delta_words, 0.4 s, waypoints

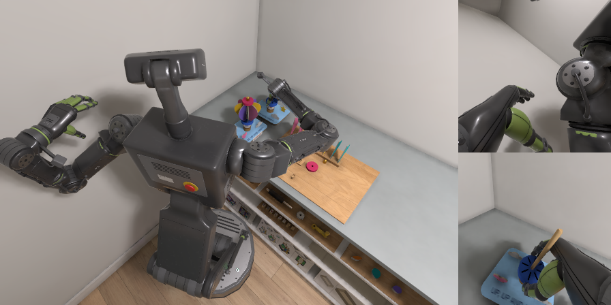R 194 790 955, -24 94 24, 67 -2 74, 56, tips 15 12 124, 24 83 126, 6 83 126, -10 43 56, -22 41 51. L -481 506 546, 9 71 69, -41 66 -63, 96, tips 15 12 123, 21 -106 124, 4 -106 125, -13 -107 122, -28 -104 102. Base. Camera 879, -3 79 62, 100 4 0

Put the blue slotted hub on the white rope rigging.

R down 2 tipaway 0 open 11t500493500i500506500m500506500r500500501l501499501 L right 0 B500500500
